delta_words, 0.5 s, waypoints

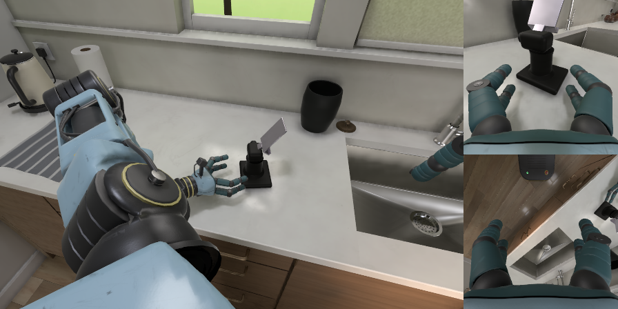R 229 166 106, 0 100 0, -51 0 86, 112, tips 19 -66 131, 19 66 131, -19 66 131, -19 -66 131. L 2 562 506, 83 17 53, 53 0 -85, 88, tips 19 52 131, 19 -52 131, -19 -52 131, -19 52 131. Camera 621, 0 69 72, 100 0 0

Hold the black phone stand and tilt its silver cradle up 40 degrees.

R right 33 down 38 away 30 tipaway 9 tipright 1 close 23t500516500i500485500m500485500r500515500 L right 19 down 4 away 11 close 10t500495500i500507500m500507500r500493500
